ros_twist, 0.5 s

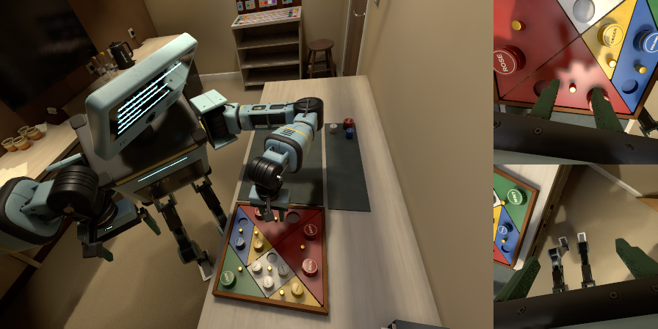R 413 -128 274, 0 0 -100, 0 -100 0, 110. L 452 235 104, 0 -1 -100, -70 -71 1, 47. Base. Camera 829 62 767, -67 23 -70, 48 86 -17

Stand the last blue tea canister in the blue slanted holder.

right_twist: {linear: {x: 0.000, y: 0.000, z: 0.000}, angular: {x: 0.00, y: 0.00, z: 0.00}}
right_gripper: {position: 0.110}
left_twist: {linear: {x: -0.082, y: 0.228, z: 0.000}, angular: {x: 0.00, y: -0.01, z: 0.13}}
left_gripper: {position: 0.047}
cmd_vel: {linear: {x: 0.000, y: 0.000}, angular: {z: 0.000}}
